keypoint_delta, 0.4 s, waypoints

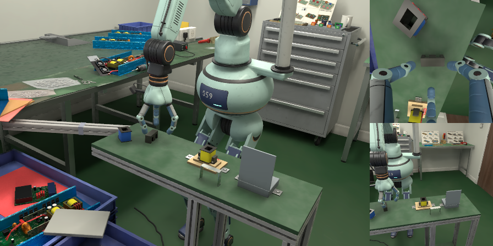R -62 472 1048, 0 100 -1, 79 0 61, 73, tips 0 -44 146, 38 22 146, -39 22 146. Base. Camera 525, 3 39 92, 100 -6 0

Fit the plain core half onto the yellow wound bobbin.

R501532504496499497502500504t500500500i500500500m500500500 B500500500
